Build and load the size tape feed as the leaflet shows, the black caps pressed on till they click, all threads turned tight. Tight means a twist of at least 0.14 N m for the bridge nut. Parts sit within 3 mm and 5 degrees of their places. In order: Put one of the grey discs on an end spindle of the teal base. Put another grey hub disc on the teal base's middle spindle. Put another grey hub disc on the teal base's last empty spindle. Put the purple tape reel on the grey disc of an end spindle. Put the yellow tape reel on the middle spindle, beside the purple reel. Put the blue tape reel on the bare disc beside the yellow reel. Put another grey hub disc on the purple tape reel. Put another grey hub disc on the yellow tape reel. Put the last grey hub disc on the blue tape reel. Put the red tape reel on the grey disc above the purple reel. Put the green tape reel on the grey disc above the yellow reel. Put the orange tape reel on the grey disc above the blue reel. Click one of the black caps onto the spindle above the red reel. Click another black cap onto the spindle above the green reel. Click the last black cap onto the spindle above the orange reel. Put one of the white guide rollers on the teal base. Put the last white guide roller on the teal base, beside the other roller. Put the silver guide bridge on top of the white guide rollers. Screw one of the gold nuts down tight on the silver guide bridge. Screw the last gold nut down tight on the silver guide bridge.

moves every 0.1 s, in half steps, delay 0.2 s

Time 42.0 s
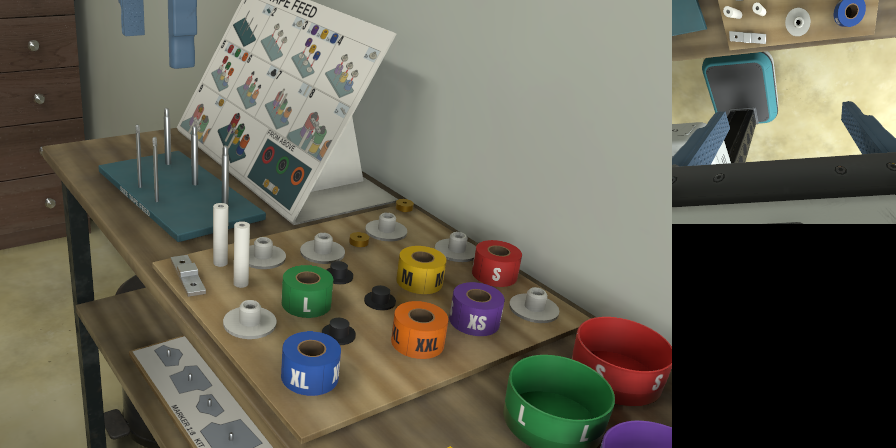C527 R462547422501600500555499416110e384447451

hold
R504494505
R508484512500500500460
R519484536500498500460
R536492562500498500460
R545508578500498500460
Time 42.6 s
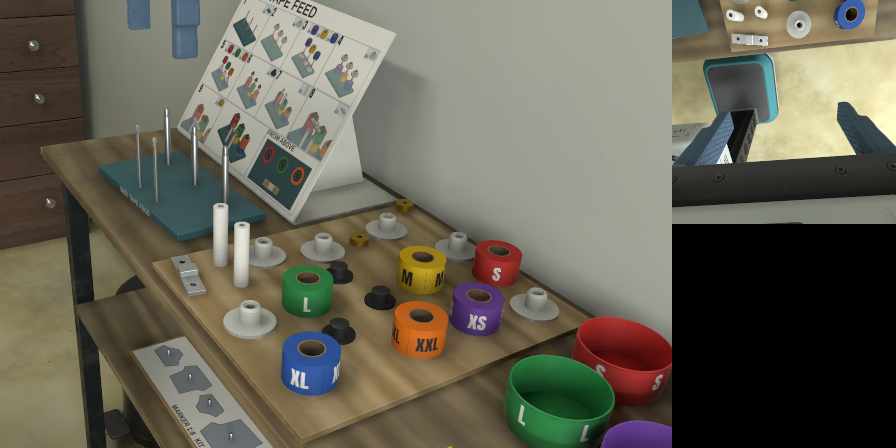C527 R463545425501600500555499416097e384446451

R548524582500498500460
R541548573500498500467
R536568562500498500500
R527584548502496499500
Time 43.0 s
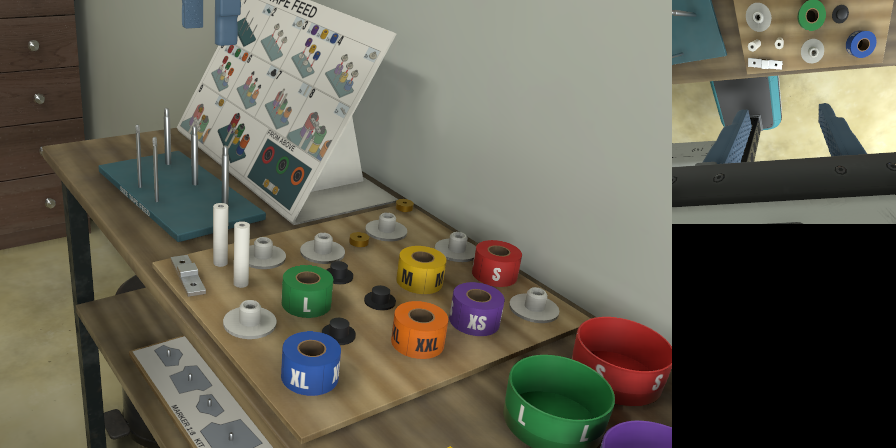C527 R473548441501600499556499417061e389447453

R521592535
R515598529502498499500
R514598527500498500500
R514598527500498500500
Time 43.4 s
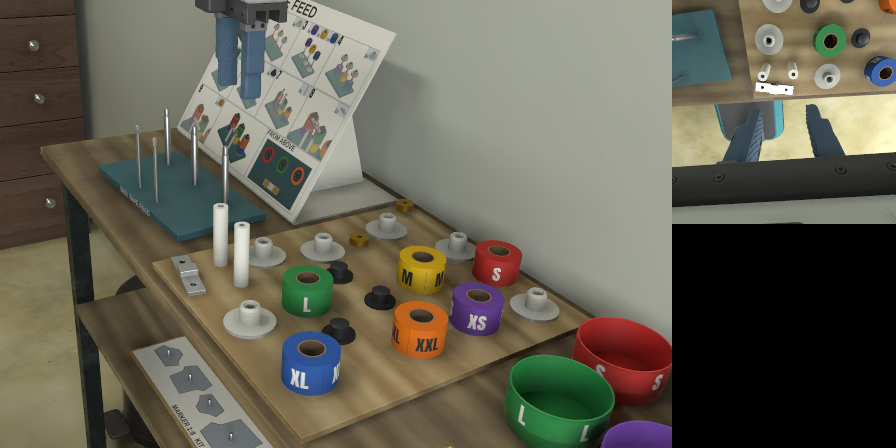C527 R479567451500600500558500418042e403451455

R514598527500498500500
R514598525500496500500
R514596525
R514590525
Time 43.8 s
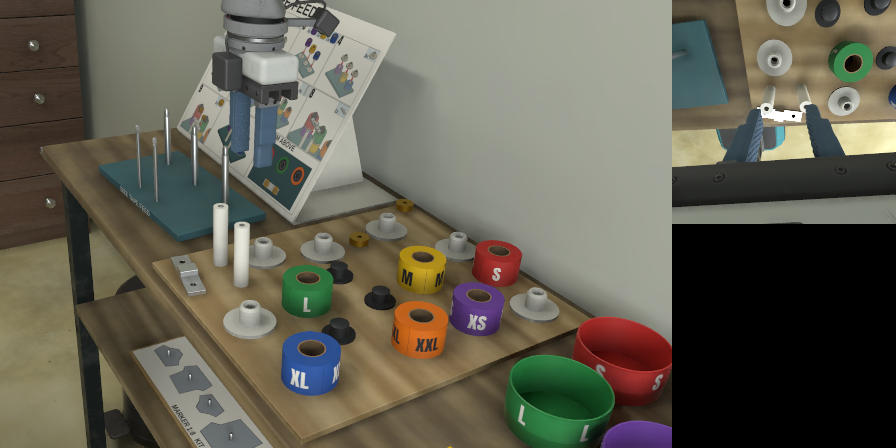C527 R482586456500600500559500419042e420459457

R511580524501498498500
R509562516
R505540511
R504520505500500500500
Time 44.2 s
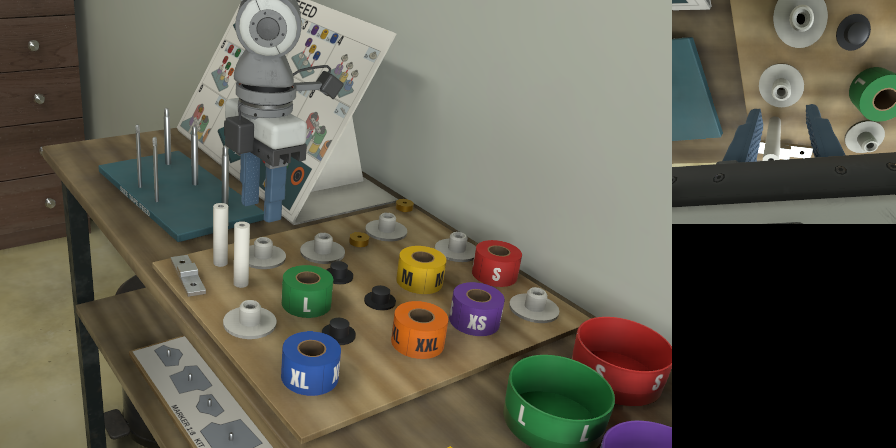C527 R485606462500600500561500420042e435469460

R501506502
hold
hold
R500502500
R500514500
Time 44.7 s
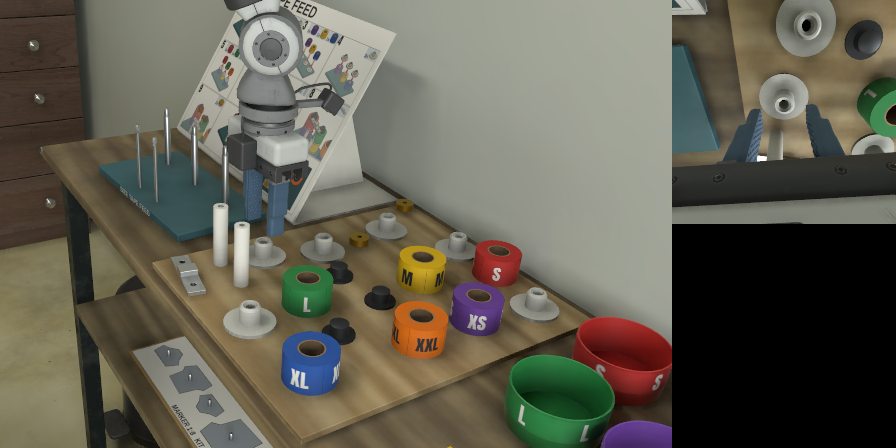C527 R486612463500600500561500421042e439473461

R502526499
R502536499
R500536500500500500475
R498524501
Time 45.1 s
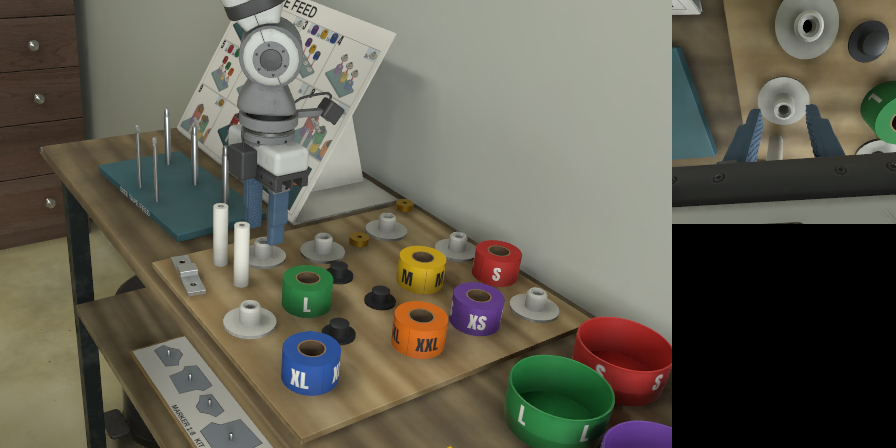C527 R486616463500600500561500421042e441475461

R498510501
hold
R500500500
hold
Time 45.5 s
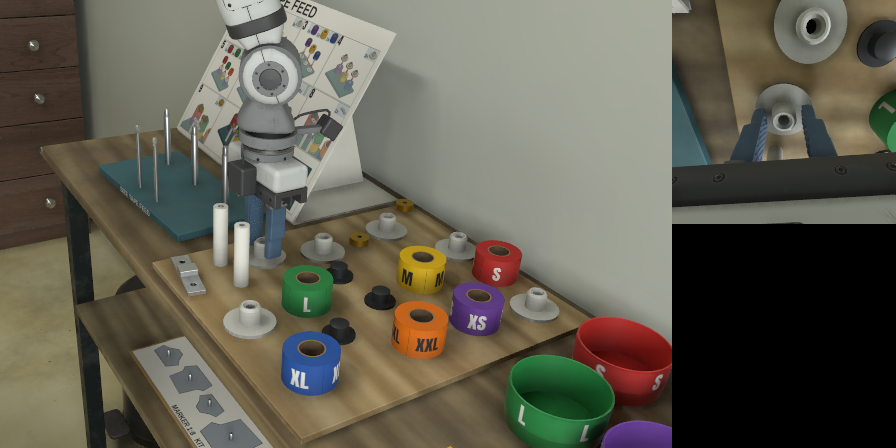C527 R486620463500600500561500421029e444479461

hold
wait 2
R500484500
R500466500
R497438503
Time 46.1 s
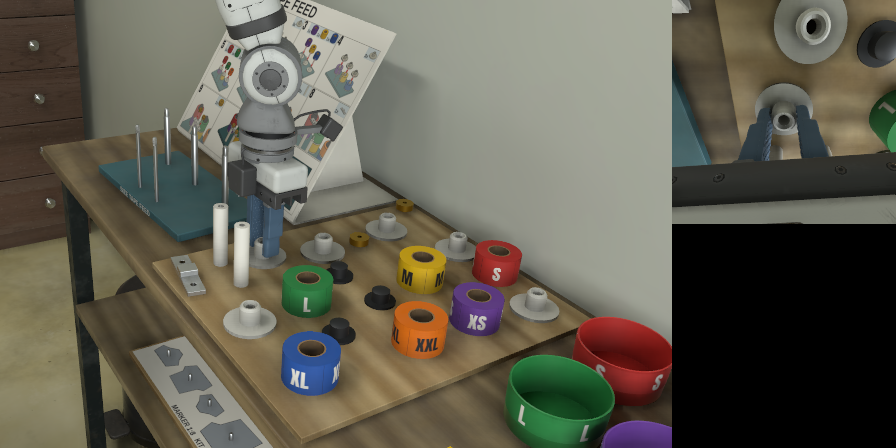C527 R486620463500600500561500421023e444479461

R493416511
R481410529
R468420547
R457440565
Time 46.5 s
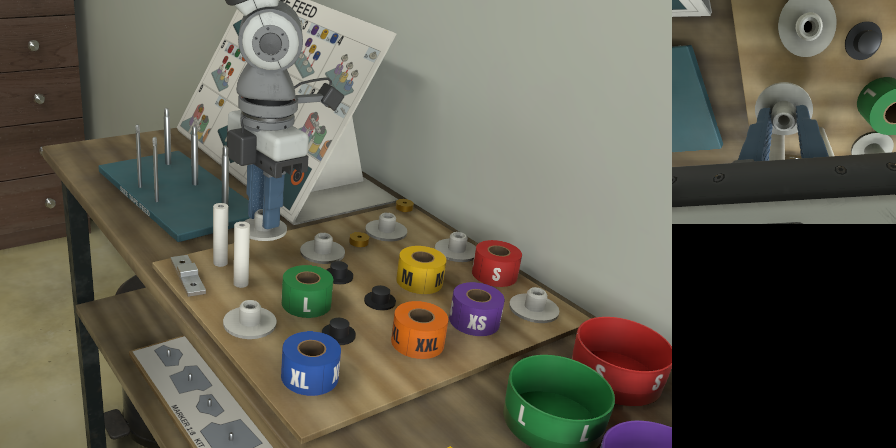C527 R485608464500600500561500421023e436470461

R450460578
R446476583
R442484586
R442488586
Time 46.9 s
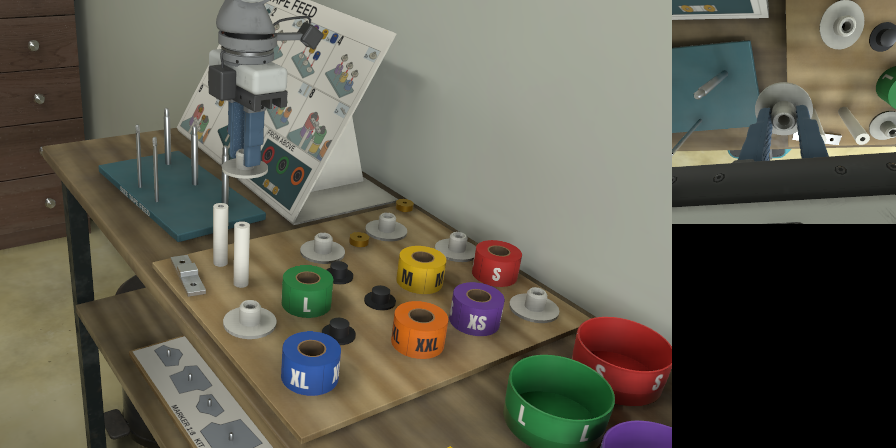C527 R477594478501600500561499421023e422461467

R442488586
R442488586
R442486586
R442490586
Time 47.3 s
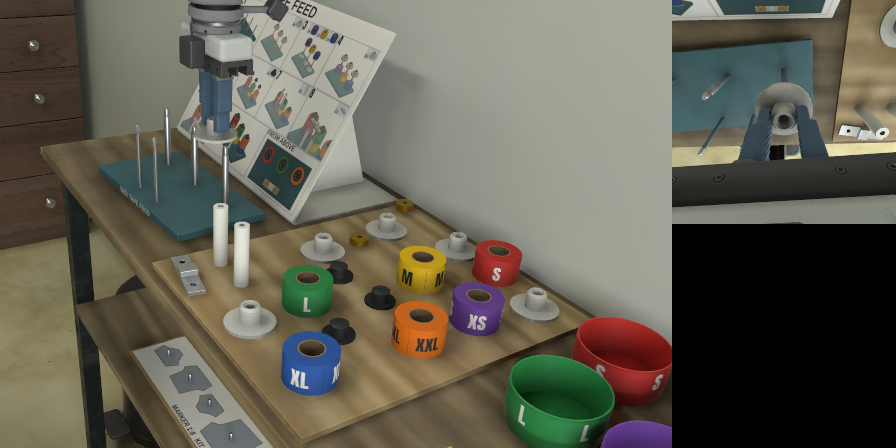C527 R464591497500600500561499421023e414458475

R444494586
R449500580
R453506573
R462510560500500500500
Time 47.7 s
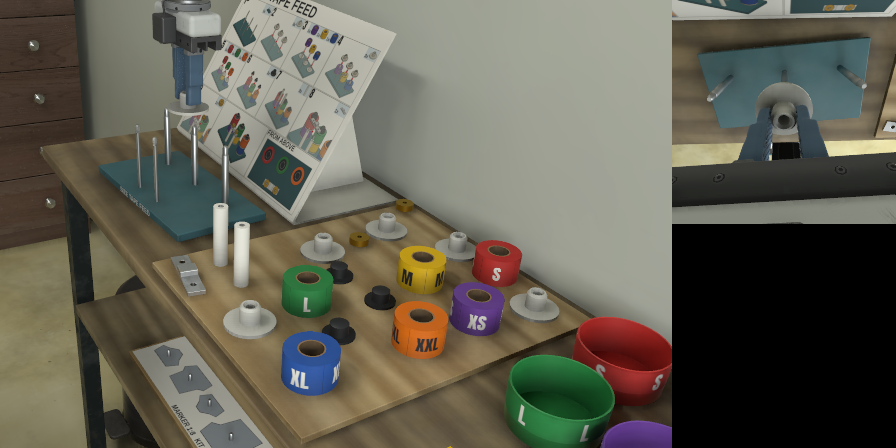C527 R453589513500600500561500421023e406456483

R472510546
R481508529
R490504516
R496502507
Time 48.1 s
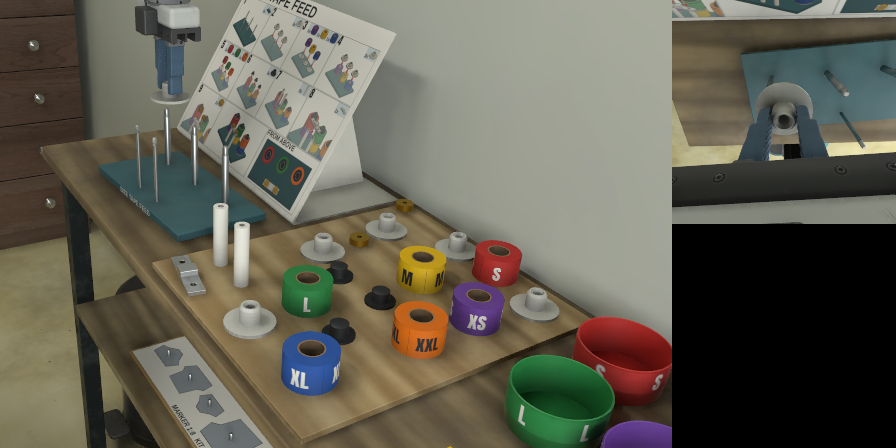C527 R444590528500600499561499421023e404458490

hold
R500500500
hold
R500502500
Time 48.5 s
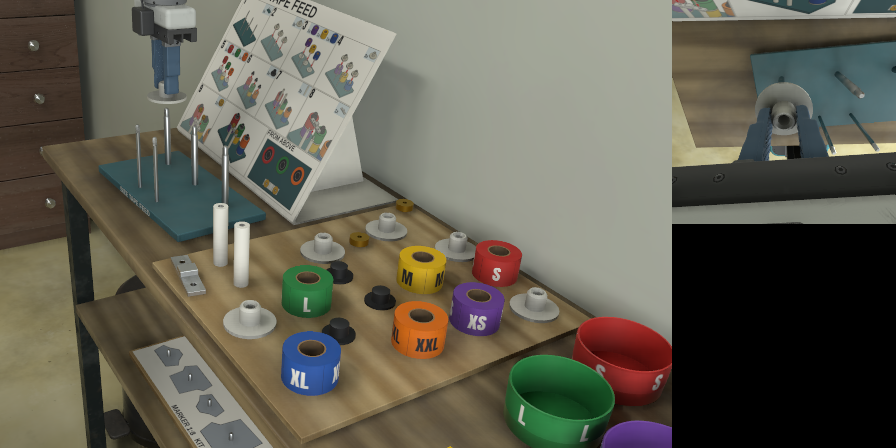C527 R442591531500600500561500421023e403458492

R499512502
R497524505
R497534503
R500538500
R500548500
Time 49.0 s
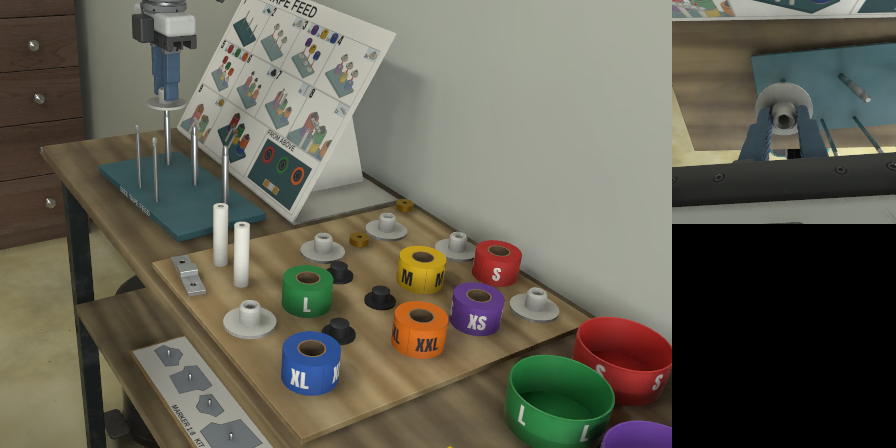C527 R441595532500600500561500421023e405459494

R500560500
R500574500
R500580500
R500562500
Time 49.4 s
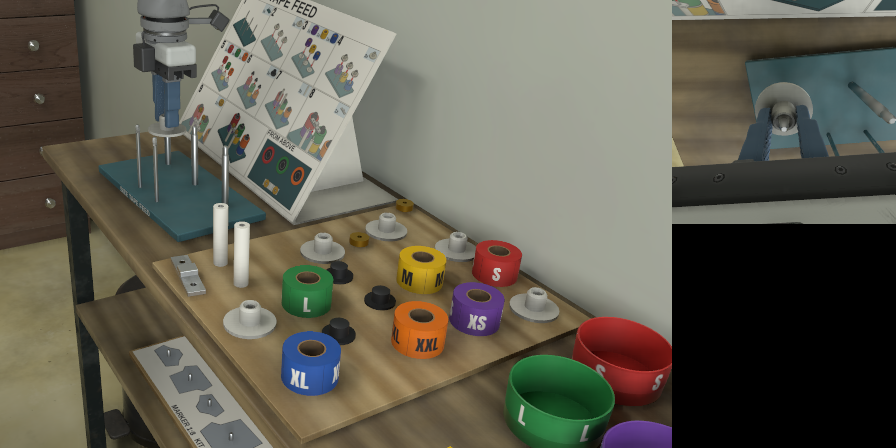C527 R441607532500600500561500421023e411465500

R500538500
R500516500
hold
R500500500
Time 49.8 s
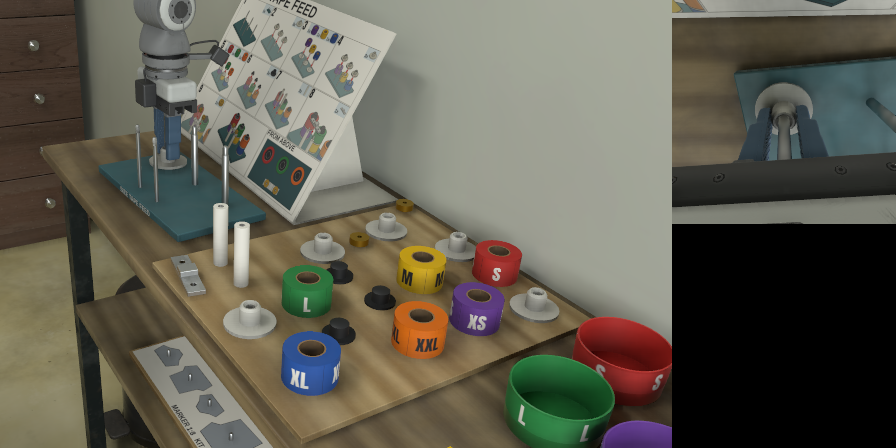C527 R441619532500600500561500421023e418474507

hold
R500500500500500500515
hold
hold
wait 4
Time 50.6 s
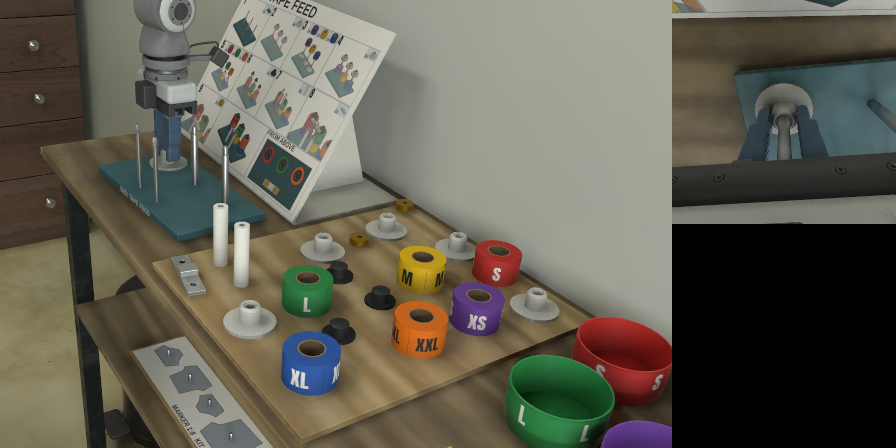C527 R442619532500600500561500421028e418474508

hold
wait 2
R499484498
R500464500
R500434500
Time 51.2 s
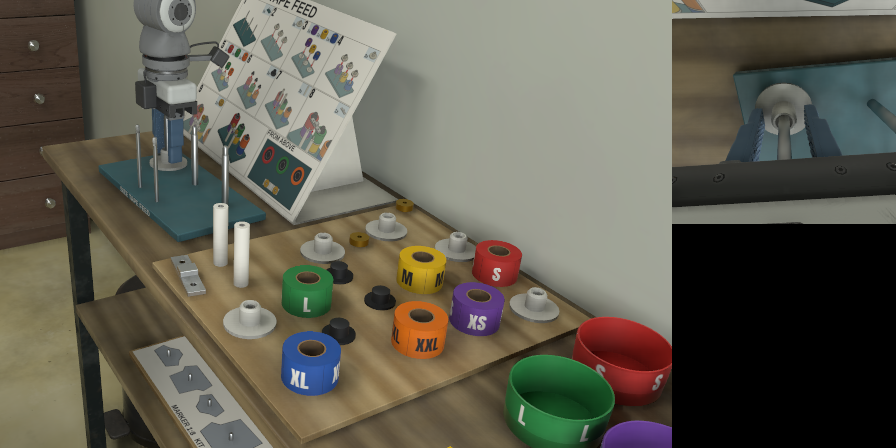C527 R442619532500600500561500421038e418474508

R499410498
R508398491
R520400482500500500504
R541420463
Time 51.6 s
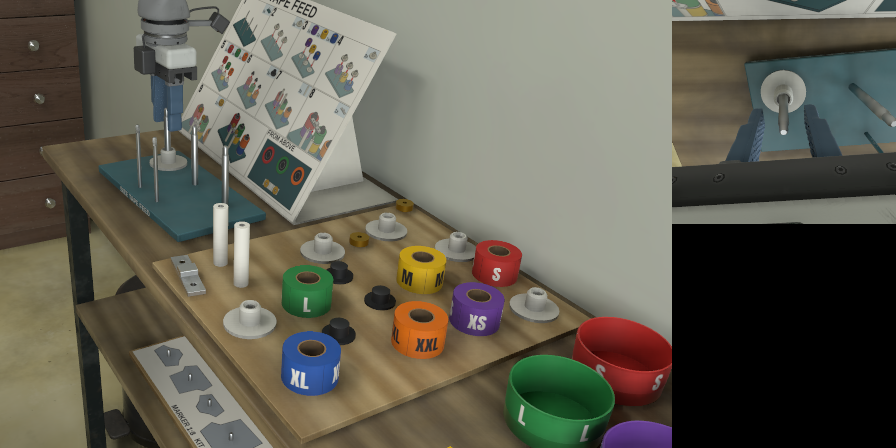C527 R442603532500600500561500421038e411465500

R558442443
R569468431
R576486427
R578496426
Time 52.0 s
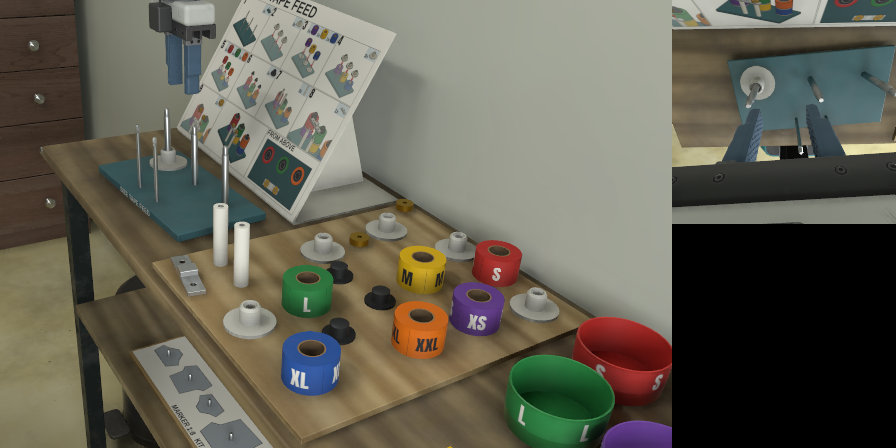C527 R452587522500600500561500421042e405457487

R577500424
R577504424500500500500
R577508424
R576516425
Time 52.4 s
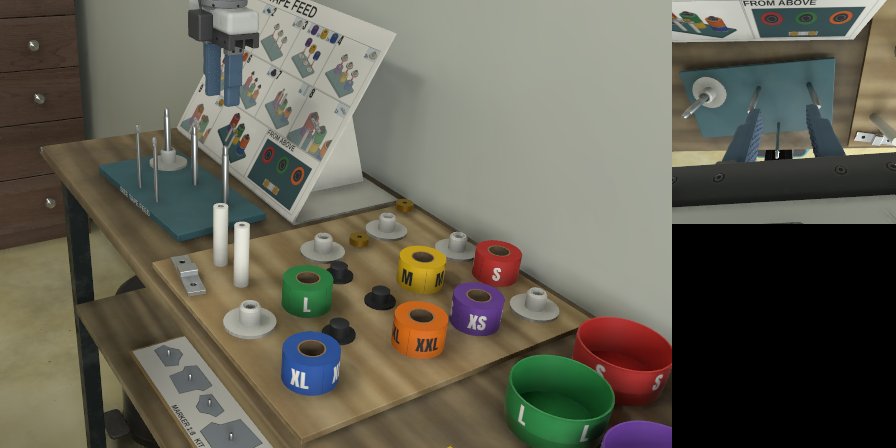C527 R468586505500600500561500421042e412458479

R574528427
R572540432
R570552435
R564562437
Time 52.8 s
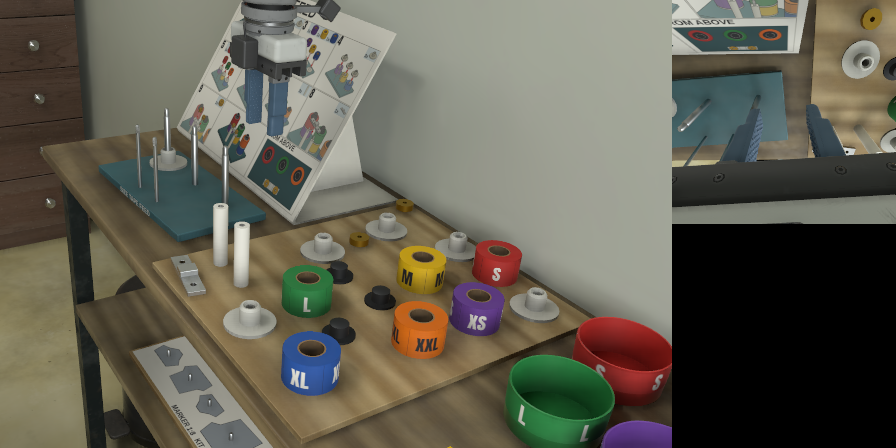C527 R484590489500600500561501421042e423462473

R559566440
R553564448
R547556455
R534540467
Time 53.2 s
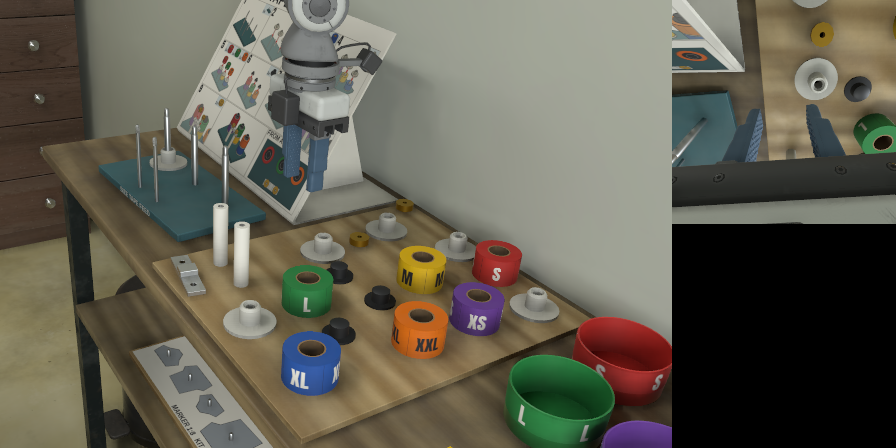C527 R498604475500600500561500421042e438473468

R521524479
R510510491
hold
hold
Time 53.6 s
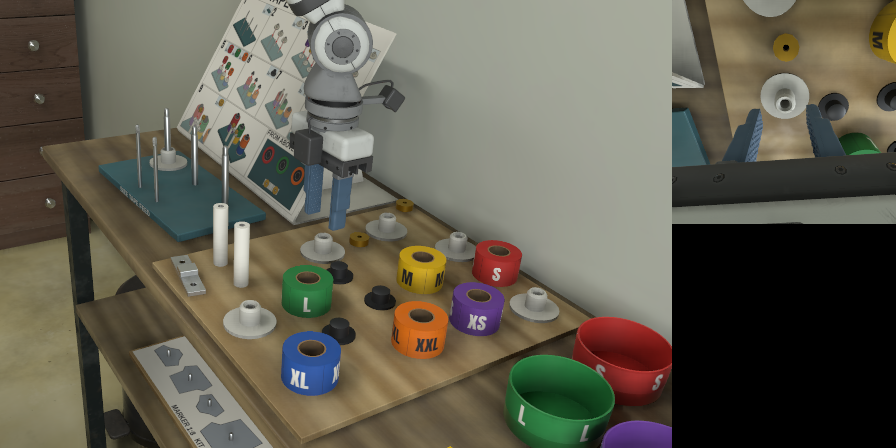C527 R505611469500600500561500421042e446481464

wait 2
R500514500
R500528500
R501536502
R498536501500500500475
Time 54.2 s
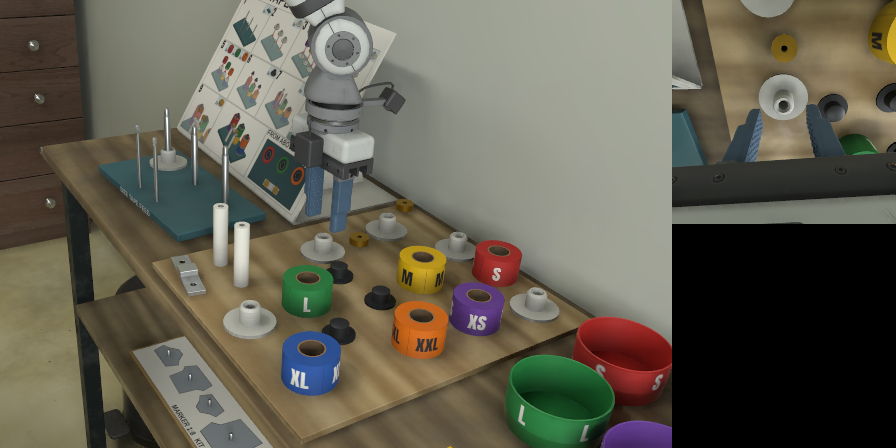C527 R505612469500600500561500421042e447482464

R498524501
R500510500
R500502500
hold
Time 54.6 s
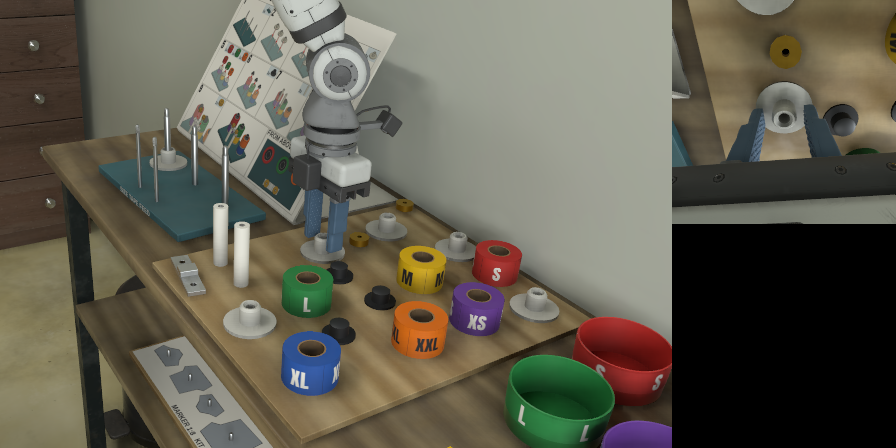C527 R505620469500600500561500421033e450486464

hold
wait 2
R500484500
R499464502
R486438510
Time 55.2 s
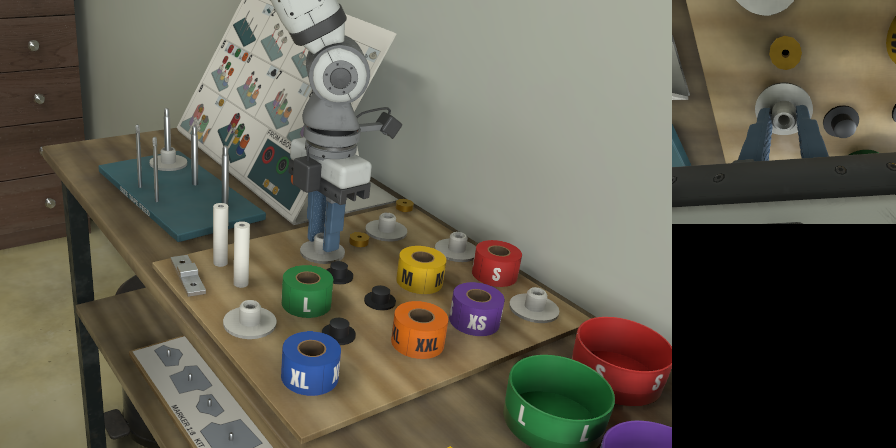C527 R505620469500600500561500421023e450486464

R471420523
R452420542
R438434556
R427452564
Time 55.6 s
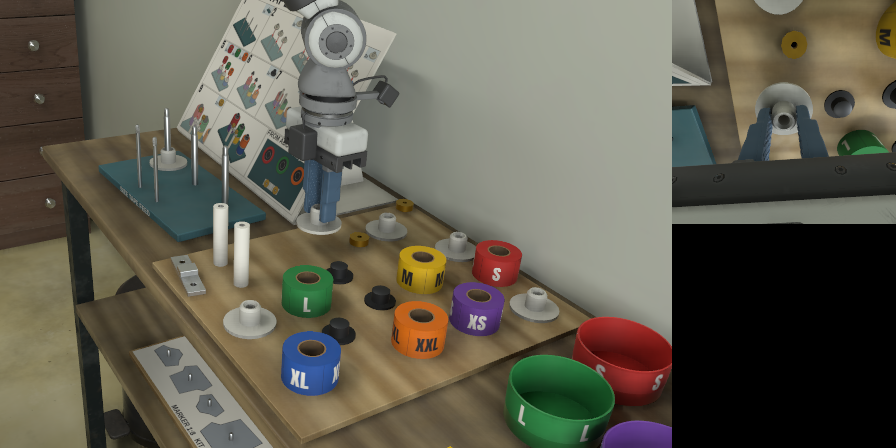C527 R502608472500600500561500421023e443478465

R424464567
R423468569
R421470570
R421472570
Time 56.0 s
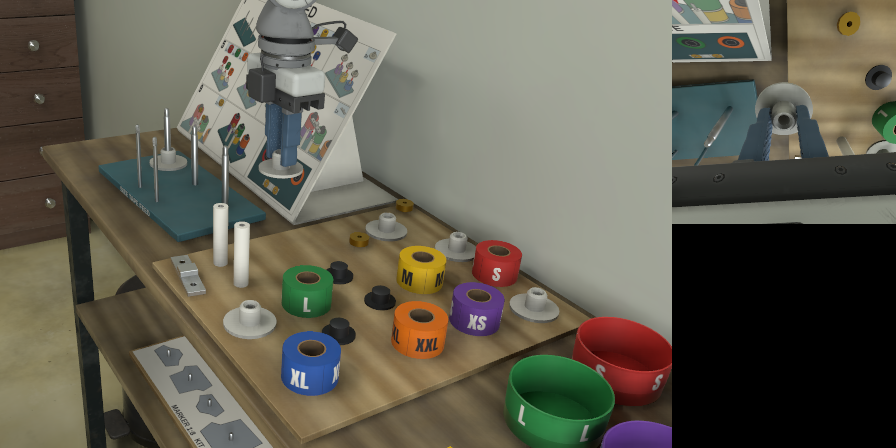C527 R487596485501600500561499421023e429466471

R423476569
R426486566
R431496563
R444502550
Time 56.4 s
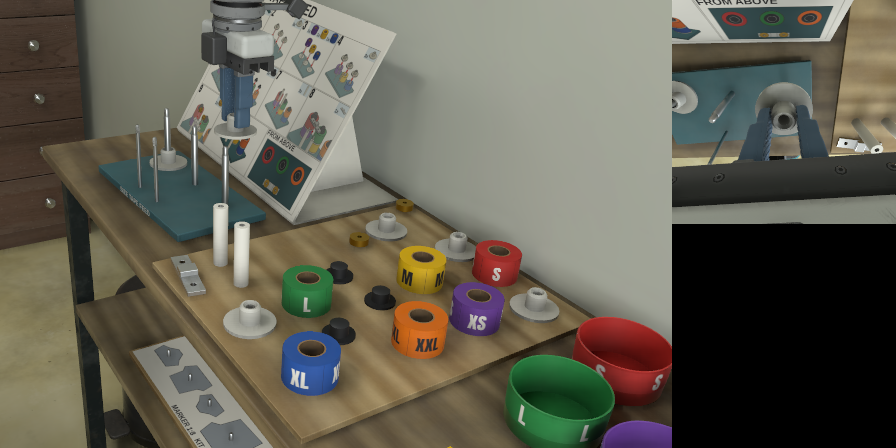C527 R470590501500600500561499421023e417459477

R457506538
R472506525
R482506516
hold
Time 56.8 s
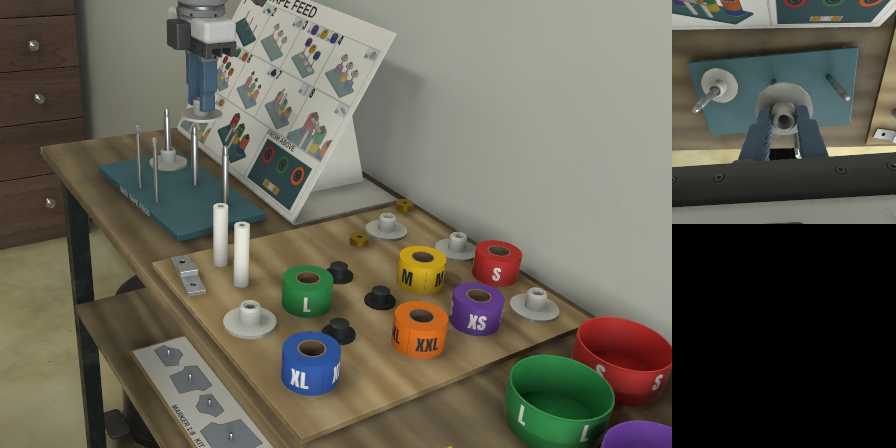C527 R457590512500600500561500421023e410458482

hold
hold
R500512500
R500526500
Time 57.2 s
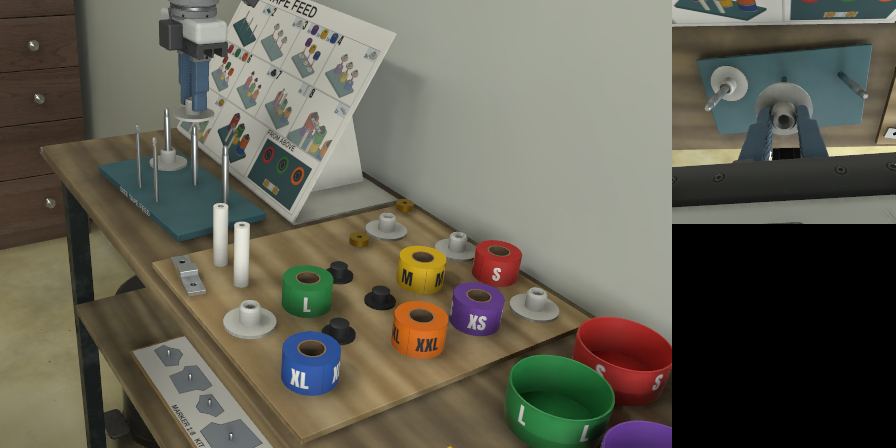C527 R455591514500600500561500421023e410458484

R500534500
R502538499
R500548500
R500560500
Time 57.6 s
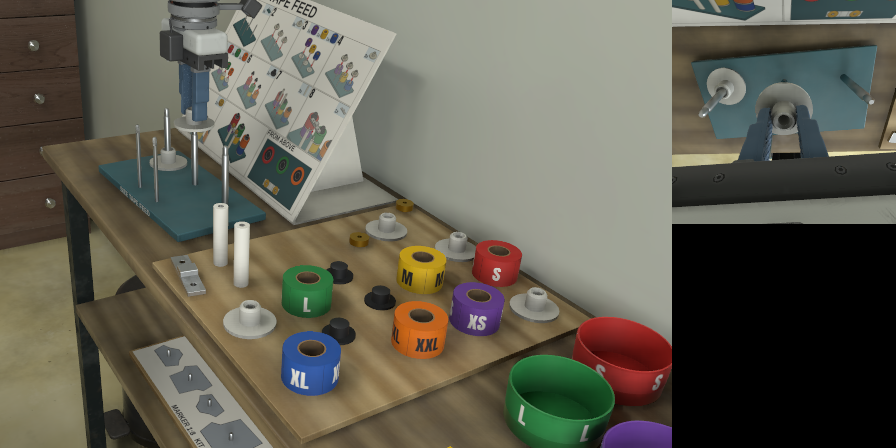C527 R455596514500600500561500421023e413460486

R500574500
R500580500
R500562500
R500538500
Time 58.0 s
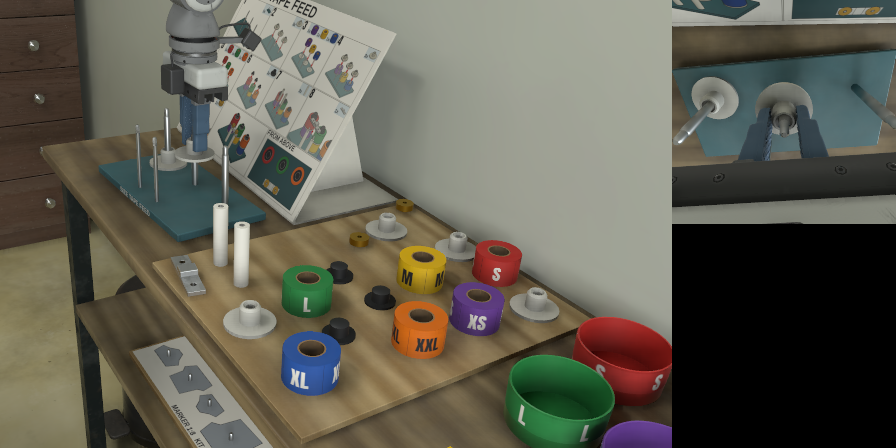C527 R455609514500600500561500421023e421467492

R499516498
hold
hold
R498500501500500500515
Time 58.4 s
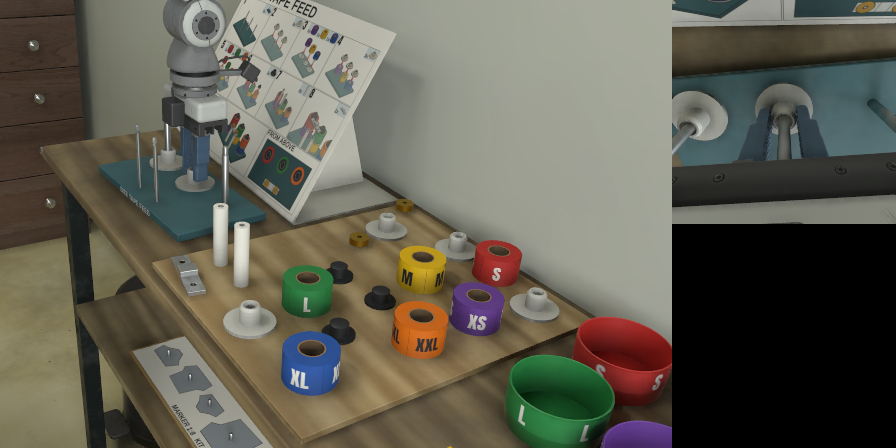C527 R455619514500600500561500421023e428474496

hold
R500500500
hold
hold
hold
